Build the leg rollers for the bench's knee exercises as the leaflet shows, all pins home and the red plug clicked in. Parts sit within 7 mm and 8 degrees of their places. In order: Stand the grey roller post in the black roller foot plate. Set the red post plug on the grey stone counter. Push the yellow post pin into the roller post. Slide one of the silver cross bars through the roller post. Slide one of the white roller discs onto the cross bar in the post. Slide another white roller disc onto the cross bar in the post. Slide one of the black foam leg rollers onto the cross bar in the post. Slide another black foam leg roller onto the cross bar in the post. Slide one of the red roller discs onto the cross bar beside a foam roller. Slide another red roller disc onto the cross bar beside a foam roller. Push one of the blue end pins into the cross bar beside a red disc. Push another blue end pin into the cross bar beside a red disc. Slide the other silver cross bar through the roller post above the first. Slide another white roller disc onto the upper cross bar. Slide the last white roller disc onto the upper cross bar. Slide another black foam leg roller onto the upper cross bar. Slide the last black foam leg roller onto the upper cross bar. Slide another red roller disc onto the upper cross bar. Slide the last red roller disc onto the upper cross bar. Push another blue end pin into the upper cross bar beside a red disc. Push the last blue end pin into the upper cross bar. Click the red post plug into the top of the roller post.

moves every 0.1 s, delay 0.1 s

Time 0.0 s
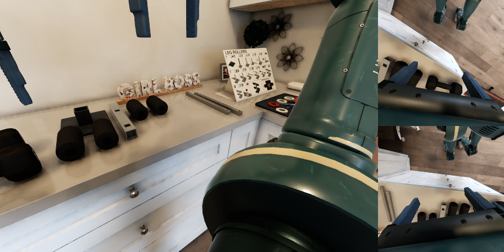C530 R492501325500600500443500418110e556481311 L429522293500600500441500419110e426487220 E446530

hold
R500498500 L500498500
R500493500e500493500 L500493500e500493500
R500486500e500485500 L500486500e500485500
R500479500e500480500 L500479500e500480500
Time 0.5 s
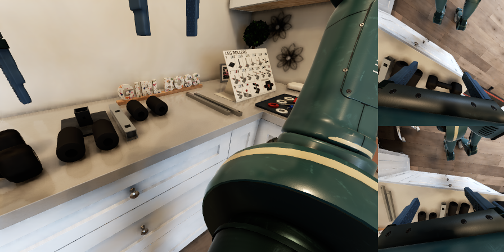C530 R492500325500600500443500418110e556482311 L429522293500600500441500419110e426488220 E446530

R500475500e498478499 L500474500e501479501
R500474500e498477499 L500474500e502478501
R500478500e499479500 L500479500e501479500
R500480500e500480500 L500480500e500480500
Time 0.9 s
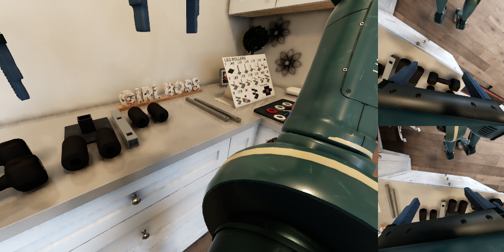C530 R492499325500600500443500418110e556482311 L429520293500600500442500419110e427488220 E446530

R500480500e500480500 L500480500e500480500
R500480500e500480500 L500480500e500480500
R500480500e500480500 L501481500e500480500
R500481500e501480500 L501481500e499480500
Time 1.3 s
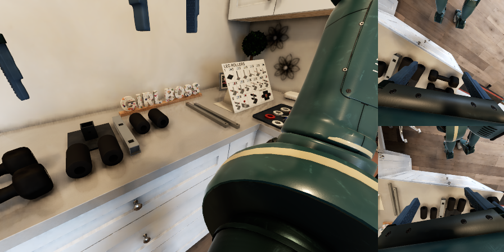C530 R492499325500600500443500418110e556482311 L429520293500600500442500419110e427488220 E446530

R500480500e500480500 L500480500e499479500
R500480500e501480501 L499480500e500479500
R500481500e501480501 L500481500e500479500
R500485500e503481501 L500485500e498479499
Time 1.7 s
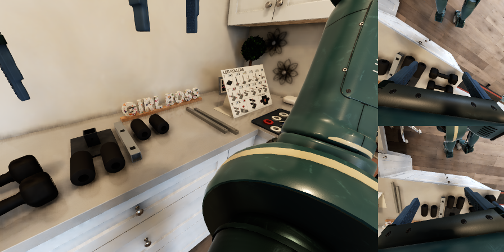C530 R492499325500600500443500418110e556482311 L429521293500600500442500419110e427488220 E446530

R500492500e503487501 L500491500e498486499
hold
hold
hold
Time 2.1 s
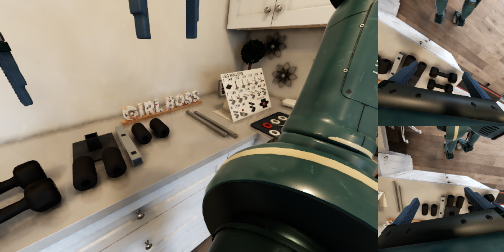C530 R492501325500600500443500418110e557481311 L429523293500600500441500419110e426487220 E446530

hold
hold
L498501501501500501500
L492504503502500502500
L484508506505501503500
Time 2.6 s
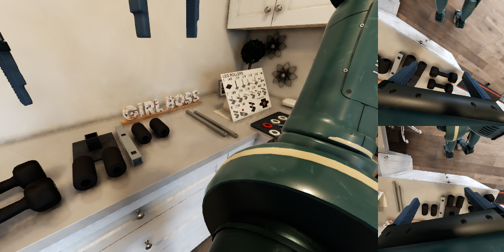C530 R492501325500600500443500418110e556481311 L429523293499600501441501419110e426487220 E446530

L476513510508502505500e483507494
L469516513510503507500e478510491
L463519516513504509500e475512489
L460520517515506510500e473514485
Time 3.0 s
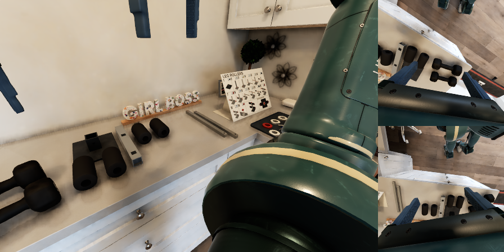C530 R492501325500600500443500418110e557481311 L418529298491599513439505421110e420489217 E446530

L458520519518508512500e470518482
L458517520520510514500e469521480
L461515521521513515500e468524477
L468511520522516516500e470526475
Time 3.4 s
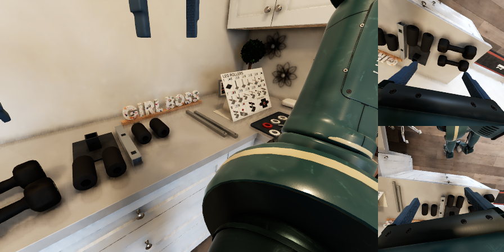C530 R492501325500600500443500418110e557481311 L398537307477586545425513435110e404499208 E446530

L475507517524518517500e471528472
L485501514525519518500e473530470
L494494510526519516500e476530469
L504490505526518513500e481529470
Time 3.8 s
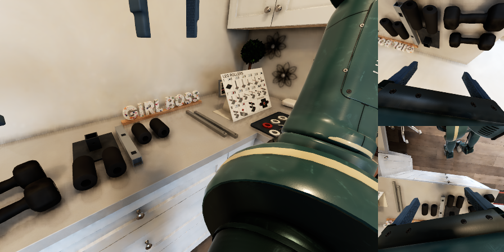C530 R492501325500600500443500418110e557481311 L391538313474562574410512459110e395509199 E446530

L511487498525518512500e484530469
L518486493523518511500e487528471
L523487488520517510500e491524474
L526489485517517509500e494521476
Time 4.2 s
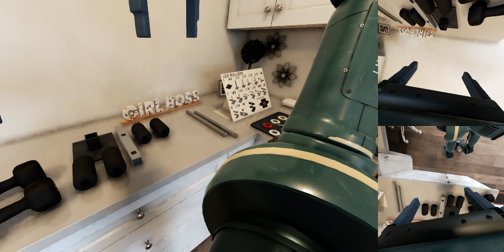C530 R492501325500600500443500418110e557481311 L398532310492525597401504490110e388523184 E446530

L526492484514515508500e496518478
L523493484511513507500
L519496486508510506500
L514498490506507504500
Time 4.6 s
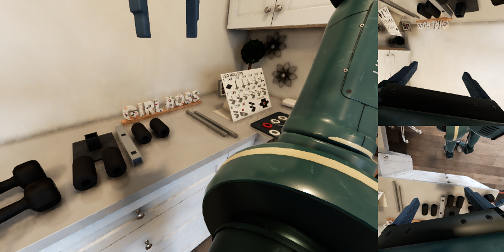C530 R492501325500600500443500418110e557481311 L407529304508509599401494508110e386528177 E446530

L508499495504504502500
L503500498
L501500500500501500500
hold
